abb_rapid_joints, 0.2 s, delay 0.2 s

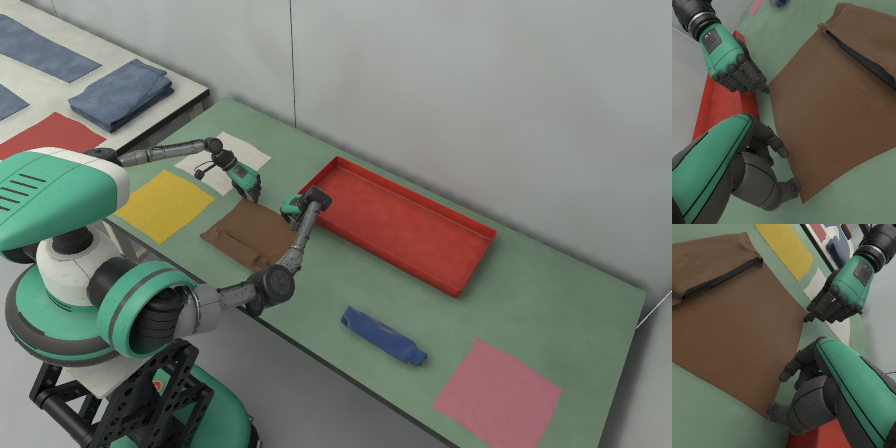R joints 64 19 -47 51 81 -73 -81, 626 -103 30, 18 0 -98, -4 100 0, 16, tips 16 25 124, 15 68 125, 6 44 75, -10 41 66, -22 39 59. L joints 76 26 -78 55 106 -57 -74, 625 91 28, 16 -1 -99, -6 100 -2, 16, tips 15 -25 124, 15 -69 125, 6 -44 74, -10 -41 66, -21 -39 59. Torso joints 253. Base. Camera -198 -805 1274, 55 36 -76, 58 -82 3
T_ROB_R: MoveAbsJ [64.1,18.9,-46.8,50.8,81.0,-73.2,-81.0], vmax, fine, tool0;
T_ROB_R: g_MoveTo 15.7;
T_ROB_R: Set_thumb [15.5,25.4,124.3];
T_ROB_R: Set_index [15.5,68.4,125.5];
T_ROB_R: Set_middle [6.4,43.9,74.6];
T_ROB_R: Set_ring [-9.6,40.5,65.6];
T_ROB_R: Set_little [-21.7,39.3,59.0];
T_ROB_L: MoveAbsJ [75.7,26.0,-77.7,54.5,106.3,-57.2,-74.4], vmax, fine, tool0;
T_ROB_L: g_MoveTo 16.1;
T_ROB_L: Set_thumb [15.0,-25.0,124.3];
T_ROB_L: Set_index [15.4,-68.7,125.5];
T_ROB_L: Set_middle [6.4,-43.6,74.0];
T_ROB_L: Set_ring [-10.0,-40.7,65.5];
T_ROB_L: Set_little [-21.4,-38.7,59.1];
Set_torso [252.7];
Set_base [0.0,0.0,0.0];

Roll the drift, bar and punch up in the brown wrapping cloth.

T_ROB_R: MoveAbsJ [63.7,18.8,-46.8,50.6,80.9,-72.9,-81.3], vmax, fine, tool0;
T_ROB_R: g_MoveTo 15.6;
T_ROB_R: Set_thumb [15.5,24.6,124.5];
T_ROB_R: Set_index [15.3,68.7,125.5];
T_ROB_R: Set_middle [6.3,43.7,74.0];
T_ROB_R: Set_ring [-9.6,40.5,65.7];
T_ROB_R: Set_little [-21.5,39.3,59.1];
T_ROB_L: MoveAbsJ [75.3,25.8,-77.6,54.0,106.3,-57.1,-74.9], vmax, fine, tool0;
T_ROB_L: g_MoveTo 16.0;
T_ROB_L: Set_thumb [14.9,-25.0,124.5];
T_ROB_L: Set_index [14.7,-68.9,125.8];
T_ROB_L: Set_middle [6.3,-43.7,74.0];
T_ROB_L: Set_ring [-10.0,-40.6,65.6];
T_ROB_L: Set_little [-21.0,-38.8,58.9];
Set_base [-0.1,-0.2,0.0];
